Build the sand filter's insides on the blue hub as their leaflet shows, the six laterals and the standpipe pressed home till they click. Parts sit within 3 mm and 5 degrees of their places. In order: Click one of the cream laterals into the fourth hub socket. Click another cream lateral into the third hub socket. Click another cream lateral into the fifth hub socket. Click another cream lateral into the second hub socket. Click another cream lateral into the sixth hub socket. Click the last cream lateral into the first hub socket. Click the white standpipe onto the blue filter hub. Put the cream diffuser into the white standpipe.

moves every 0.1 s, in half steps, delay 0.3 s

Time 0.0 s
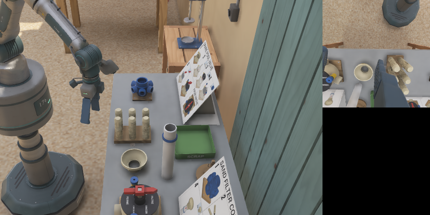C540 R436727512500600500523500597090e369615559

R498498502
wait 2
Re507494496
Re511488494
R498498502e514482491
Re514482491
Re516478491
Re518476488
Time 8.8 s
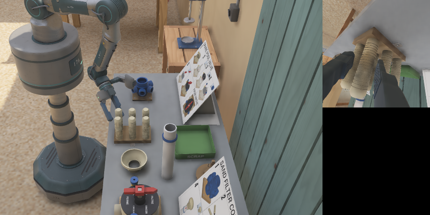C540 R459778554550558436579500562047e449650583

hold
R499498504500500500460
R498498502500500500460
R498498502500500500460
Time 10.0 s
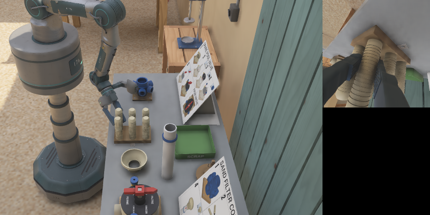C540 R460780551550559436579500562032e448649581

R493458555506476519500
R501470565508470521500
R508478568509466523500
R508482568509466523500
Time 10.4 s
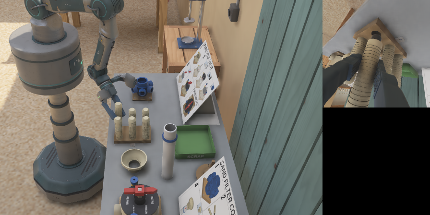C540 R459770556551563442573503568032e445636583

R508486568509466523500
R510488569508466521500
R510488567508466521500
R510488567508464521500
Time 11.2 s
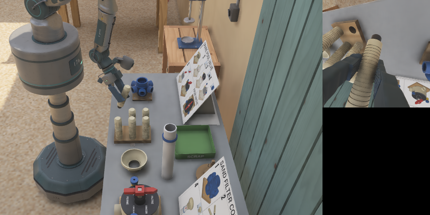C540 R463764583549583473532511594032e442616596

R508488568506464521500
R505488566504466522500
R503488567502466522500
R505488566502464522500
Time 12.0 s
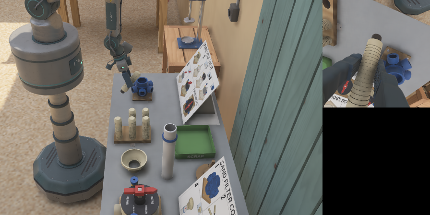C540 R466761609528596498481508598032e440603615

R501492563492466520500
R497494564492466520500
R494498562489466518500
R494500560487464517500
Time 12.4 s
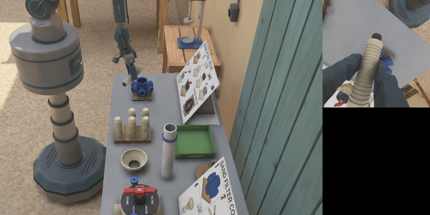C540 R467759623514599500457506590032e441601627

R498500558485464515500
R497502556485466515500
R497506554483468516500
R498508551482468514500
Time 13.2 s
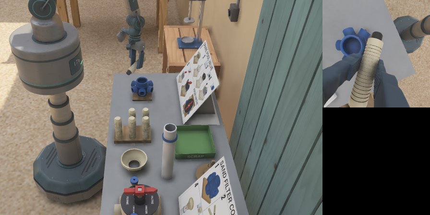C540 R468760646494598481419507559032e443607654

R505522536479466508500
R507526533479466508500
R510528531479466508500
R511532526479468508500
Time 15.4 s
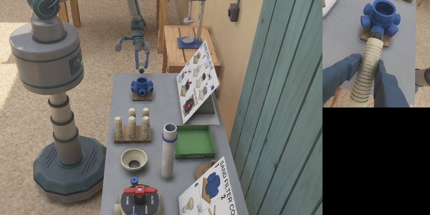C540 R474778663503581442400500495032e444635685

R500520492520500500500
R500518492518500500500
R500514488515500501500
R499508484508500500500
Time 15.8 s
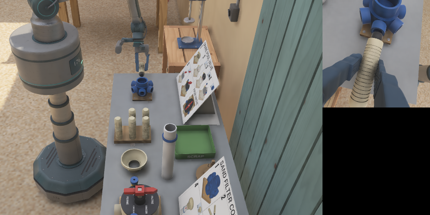C540 R474782662502588452400500495032e447635680

R498502482
R498498482502500500500
R500496480
R499496476
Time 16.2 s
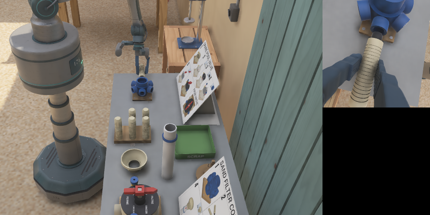C540 R474785659502591458400500495032e449634676

R499496474
R499496476
R499498476
R499498476
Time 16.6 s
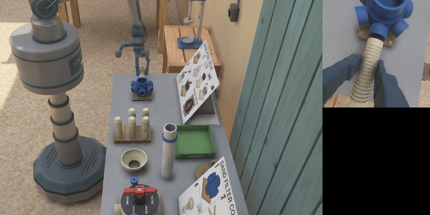C540 R474785655502591459400500495032e450634672

R499498476
R498498480
R497498486
R497498495
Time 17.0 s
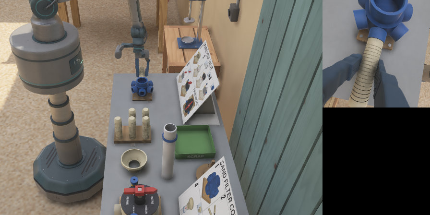C540 R475785654502591460400500494032e451633671

R498498500
R497498507
R497498507
hold
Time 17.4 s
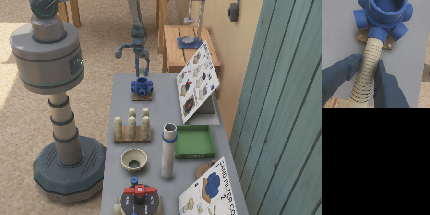C540 R475785654502591460400500495032e451633671

hold
R496498501
R497498496500500500520
hold
hold
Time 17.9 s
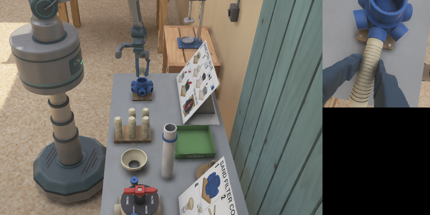C540 R475785654502591459400500495032e451633672

hold
R498496498
R494492499
R492484500
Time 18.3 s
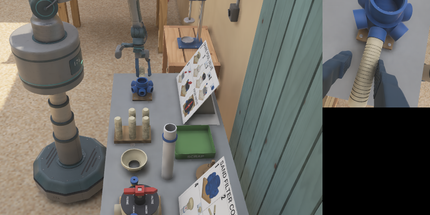C540 R474785654502591459400500495052e451633672

R488468500
R488454500502502500500
R494440491507510496500
R500434478513520495500
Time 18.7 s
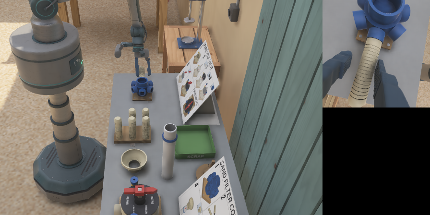C540 R473782654502591459400500495052e450631672

R503438465519528494500
R502448459521532492500
R501460453523534491500
R499466453522534489500
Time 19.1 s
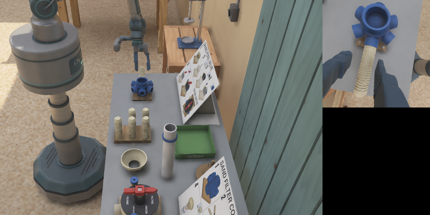C540 R473770651501594467400503506052e447618664

R498472449522534489500
R498476449520534490500
R495482446520536488500
R493488446520536488500
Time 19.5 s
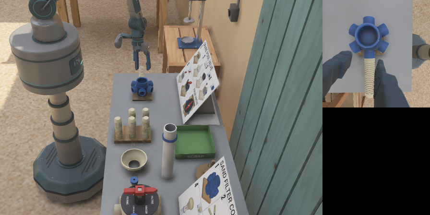C540 R474763642502598482405507530052e445608649

R491492445520534486500
R492494442517534484500
R488498443517534484500
R486502444515536483500
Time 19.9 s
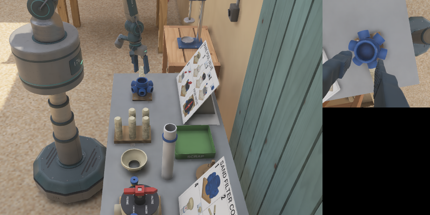C540 R473760631507600495416509554052e443604635

R486504442512536481500
R486504442511536482500
R484506442511534482500
R484508442508536480500
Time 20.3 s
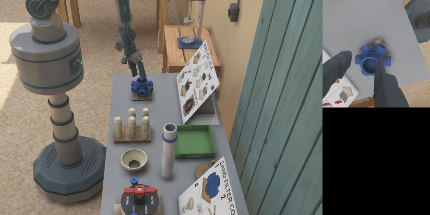C540 R471761619519598502434511574052e442604621

R482510440506536480500
R482510440506536480500
R480510441504536479500
R480510441504536479500
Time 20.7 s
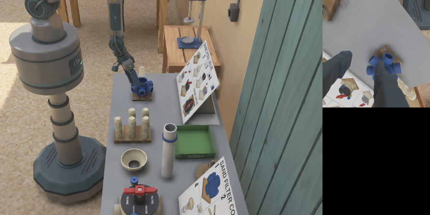C540 R468763607532595502456513589052e441607609

R478510441502536479500
R480510441502538479495
R478510441500538480500
R478510441500536480500
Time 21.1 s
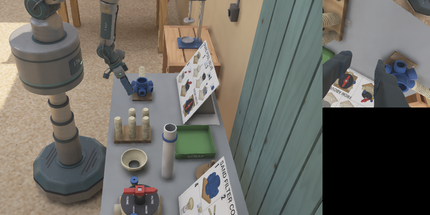C540 R464765595545589495481515597052e441613596

R477510439498536478500
R477510439498536478500
R477510439498536478500
R477508439498536478500
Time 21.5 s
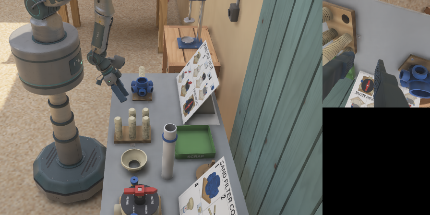C540 R460768583554582483509515598047e440621585

R479508437498536478500
R481508437498536478500
R485508436497536476500
R487506435497536476500
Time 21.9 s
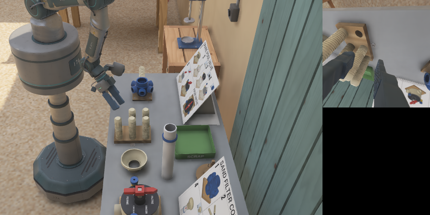C540 R456770570560573467535512593047e438632575

R494506432495534476500
R500504431495532476500
R502504442496526478500
R503502456496520482500
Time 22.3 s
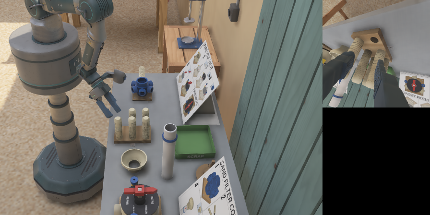C540 R453772556561563452558506581047e437641569

R501500477496512491500
hold
R498496502
R498496502
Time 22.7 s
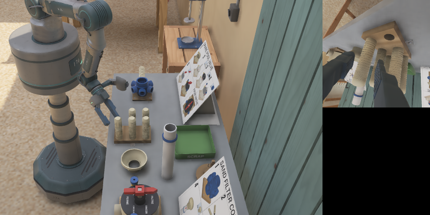C540 R454773547560555442570500571047e436647566

hold
hold
hold
R499496506
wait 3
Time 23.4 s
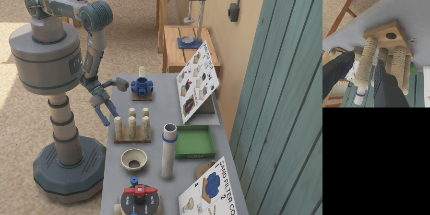C540 R454773546560554441570500571047e436647567

R508508490
R518516478
R526524468
R526526466
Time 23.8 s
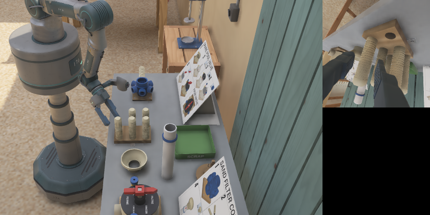C540 R455773546560554441570500571047e437647567

R520524469
R515518474
R505510487
hold
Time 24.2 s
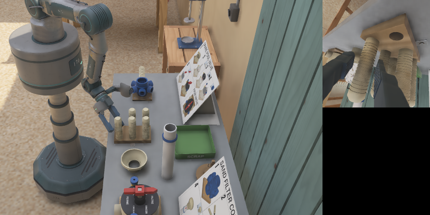C540 R460779539560554441570500571047e436651565

R498496502
R500496502500500500460
R500496502500500500460
R498498502500500500460
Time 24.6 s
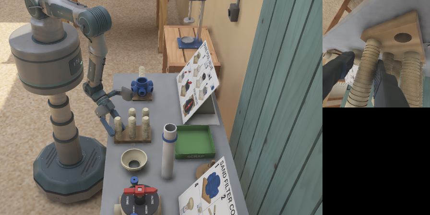C540 R461780537560554441570500571047e435652564

R498498502500500500465
hold
hold
R498494502
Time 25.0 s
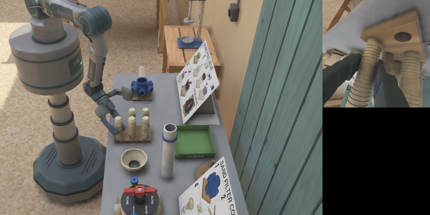C540 R461780537560554441570500571032e435652564

R498476502
R495456505
R482444520504494509500
R467442539509488516500
R463450557513484524500
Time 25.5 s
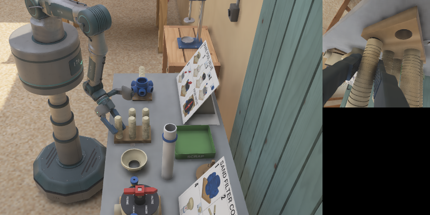C540 R461776537560554441570500571032e435648564

R468464572516480527500
R484476581517476531500
R499480586516474529500
R516482587514474530500
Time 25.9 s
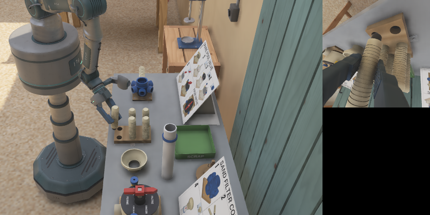C540 R455767547556567452562504578032e431630567

R526486589514474530500
R538488588514472530500
R547488588516470527500
R554488585514470528500
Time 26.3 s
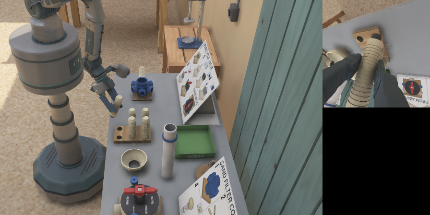C540 R457764564548582468546507588032e433617580

R562488583512470528500
R568490582510472529500
R574492581508472529500
R575494579506472527500
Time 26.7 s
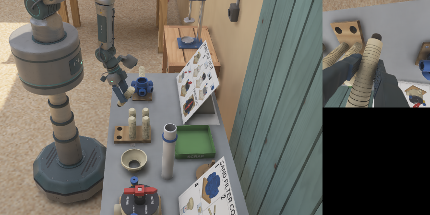C540 R468762581535592485526506596032e437608595

R577494578504470528500
R575496579502472530500
R574498583498472531500
R572500583498472529500
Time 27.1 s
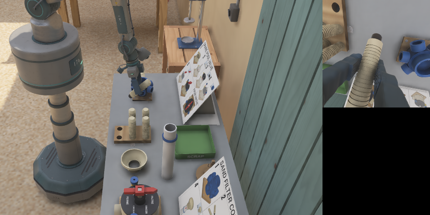C540 R483761596518598494506505600032e442608609

R570502582496472529500
R564506581494474530500
R558510582492474530500
R548518584492474530500
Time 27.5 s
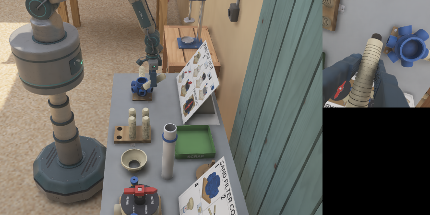C540 R499762612498600494485506599032e450616623

R538524586492474530500
R525532585492476530500
R513538583492476530500
R495548577492478530500
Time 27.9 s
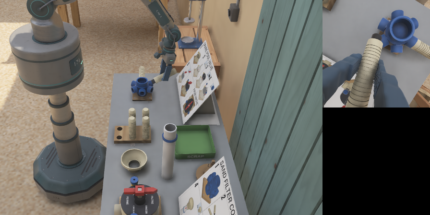C540 R510766629478596485466506594032e458633637

R483552567492478530500
R476548550493482526500
R476536533496488519500
R483518516498494511500
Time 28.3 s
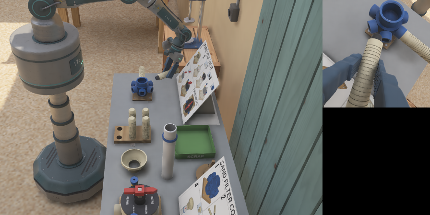C540 R511775645461588475451503587032e462658650

hold
R496498499
hold
hold
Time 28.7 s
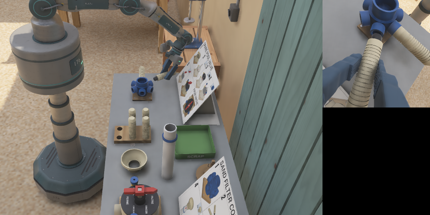C540 R508780650454584470445500584032e461670654

R498496498
R497496496
R497496495
hold
hold
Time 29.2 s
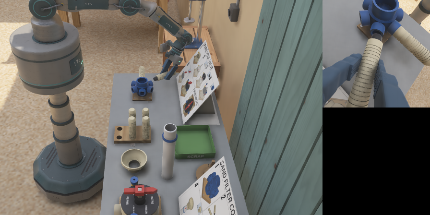C540 R508780650454584471446500584032e461670654

hold
R493510495
R488524492
R483526487498498500500
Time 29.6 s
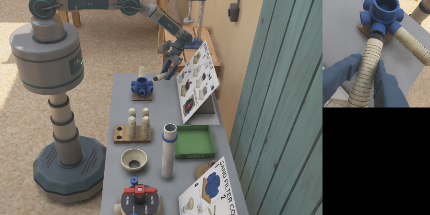C540 R508780649454584471446500584032e461669654

R483516487
R481504488500500500500
R481498488
R481496488
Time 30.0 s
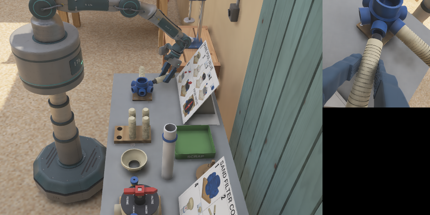C540 R505785647454583469445500583032e461672654

R479498488
R477496486
R476496484
R479496486
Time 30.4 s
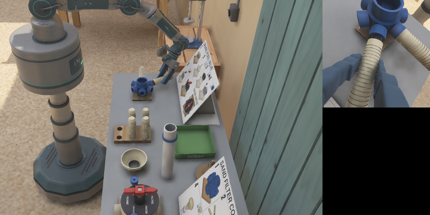C540 R502785645454584470445500584032e462667652

R476496484
hold
hold
R484496491
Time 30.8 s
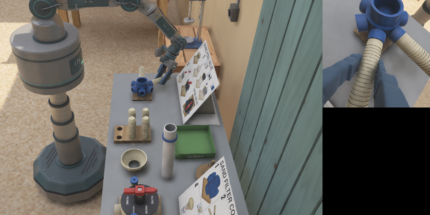C540 R500785644455584470445500583032e462663652

R491496496
R498496498
R502496502
R502496502
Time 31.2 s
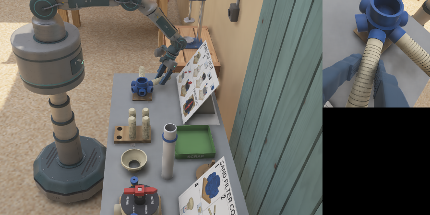C540 R500785644455584470445500583032e462663652

R502496502
hold
hold
R498496500500500500500
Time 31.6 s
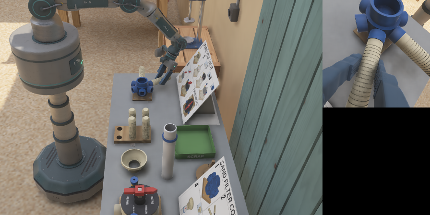C540 R500785644454584470445500584032e462665652

R496496499500500500520
hold
hold
hold
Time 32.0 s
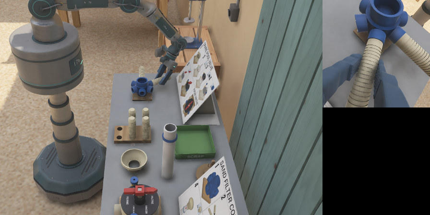C540 R500785644454584470445500583032e462665652

R496496499
R496492501
R495484505
R495470507
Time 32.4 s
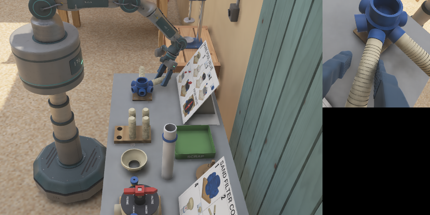C540 R500785644454584470445500584052e462665652

R497456507502502498500
R501442496502508491500
R502438479505516485500
R503446463508522478500
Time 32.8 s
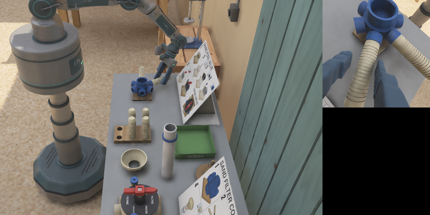C540 R500781646455584470445500584052e462659653

R502458451511524475500
R501472447511526473500
R501478445510526471500
R497484444508526470500
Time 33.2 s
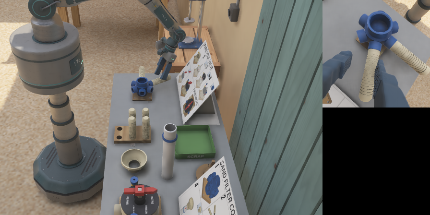C540 R501771640463591480457502590052e460641646

R496484442508526470500
R492486442508528470500
R490488443509528472500
R486492442506526470500
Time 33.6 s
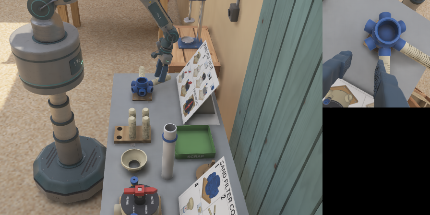C540 R501767629480598491475503597052e456628634

R482496442504526471500
R479498445502526471500
R475500446500528471500
R471504447500528471500
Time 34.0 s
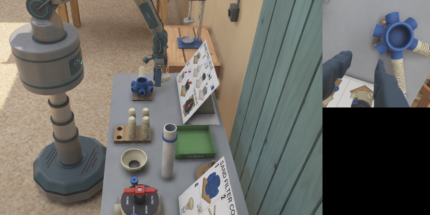C540 R499766617500600498494502600052e452618624

R467506448498528472500
R465508448494528473500
R463508448492530473495
R461510447490530473500
